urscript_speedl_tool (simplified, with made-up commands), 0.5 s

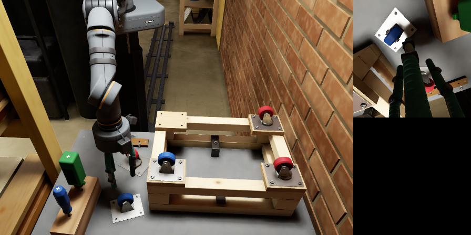R -171 680 516, 1 100 -8, -97 -1 -23, 65. Base. Camera 775, 1 65 76, 100 -1 0

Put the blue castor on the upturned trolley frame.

speedl(in_tool([0.028, -0.007, 0.000, -0.01, 0.13, -0.03]), a=5)
rq_move(116)
set_base([0.000, 0.000, 0.000])
